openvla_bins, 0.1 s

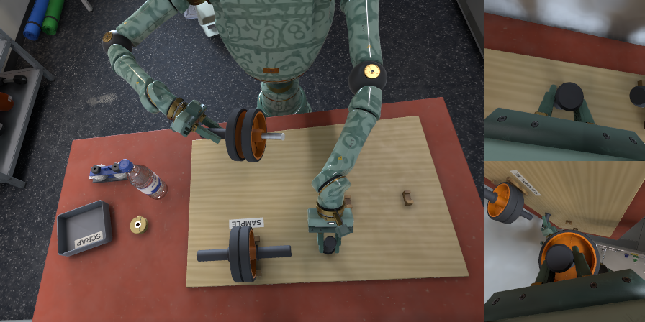R -66 -75 873, 86 51 4, 33 -60 73, 30. L 240 239 837, 11 88 47, -98 3 17, 31. Base. Camera 937, -17 -40 -90

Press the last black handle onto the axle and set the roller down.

128 128 128 128 128 128 1 128 128 128 128 128 128 48 128 128 128
